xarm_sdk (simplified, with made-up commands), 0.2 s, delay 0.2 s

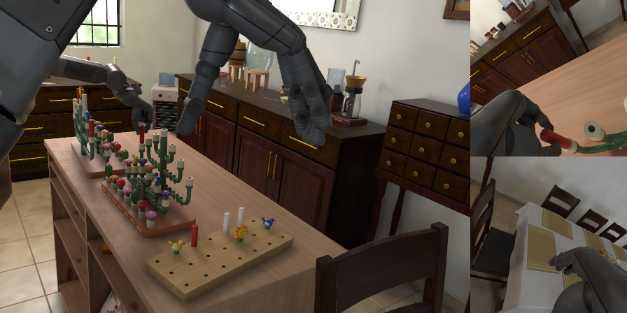R 438 -318 535, 0 0 -100, 100 0 0, 96, tips 15 -12 123, 21 106 124, 4 106 125, -13 107 122, -28 104 102. L 303 749 207, 0 0 -100, -76 -65 0, 7, tips 15 -32 124, 15 -64 126, 7 -45 63, -10 -43 56, -22 -42 51. Base. Camera 352 -688 637, 19 92 -34, 98 -17 8
right.set_servo_cartesian([438.2, -318.4, 534.9, -179.8, 0.1, 90.1])
right.set_gripper_position(850)
right.move_thumb(15.0, -12.0, 123.1)
right.move_index(21.1, 105.6, 124.2)
right.move_middle(4.0, 106.3, 125.3)
right.move_ring(-12.5, 106.7, 121.6)
right.move_little(-28.1, 104.3, 102.2)
left.set_servo_cartesian([302.9, 749.4, 207.5, -179.8, 0.0, -49.5])
left.set_gripper_position(64)
left.move_thumb(15.0, -32.1, 124.4)
left.move_index(15.4, -63.8, 125.7)
left.move_middle(6.5, -44.7, 63.1)
left.move_ring(-10.1, -42.6, 56.0)
left.move_little(-21.8, -41.8, 50.6)
base.move(0.0, 0.0, 0.0)

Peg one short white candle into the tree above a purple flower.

right.set_servo_cartesian([438.1, -318.5, 534.9, -179.8, 0.1, 90.1])
left.set_servo_cartesian([305.2, 745.9, 243.3, -179.8, 0.0, -49.5])
left.set_gripper_position(115)
left.move_thumb(15.0, -26.5, 124.4)
left.move_index(14.4, -66.6, 125.7)
left.move_middle(6.6, -43.1, 70.4)
left.move_ring(-10.0, -40.3, 62.2)
left.move_little(-21.3, -39.7, 56.4)
base.move(-0.1, 0.1, 0.0)
